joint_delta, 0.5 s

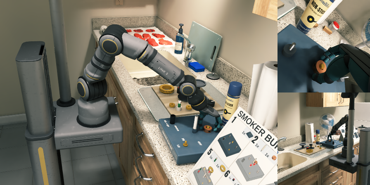R joints 63 24 37 107 -13 18 -6, 499 -217 975, 0 0 -100, 96 -27 0, 42, tips 13 12 105, 20 67 106, 6 66 105. Torso joints 565. Base. Camera 7 -1032 1611, 21 86 -47, 97 -22 4

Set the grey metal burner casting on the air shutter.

R501445566519541535475538t500479500i500520500m500521500
